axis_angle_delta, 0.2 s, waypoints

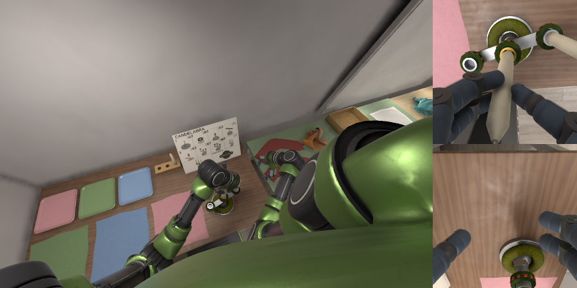R 332 -391 199, -1 21 -98, -100 -8 0, 63, tips 0 -41 145, 12 39 147, -12 40 147. L 277 -135 312, 3 6 -100, -22 -97 -6, 6, tips 0 13 145, 12 -9 146, -12 -12 146. Base. Head -20 58. Camera 97 -25 1039, 50 -18 -85, -34 -94 0

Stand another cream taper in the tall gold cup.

right position: 0.0 0.0 0.0; gripper: 6.4; thumb: 0.0 0.0 0.0; index: 0.0 0.1 0.0; middle: 0.0 0.1 0.0
left position: 0.0 -0.1 -0.5; gripper: 0.0; thumb: 0.0 -1.1 -0.5; index: 0.0 1.1 -0.5; middle: 0.0 0.9 -0.4
base: 0.0 0.0 0.0
head: -0.1 0.0
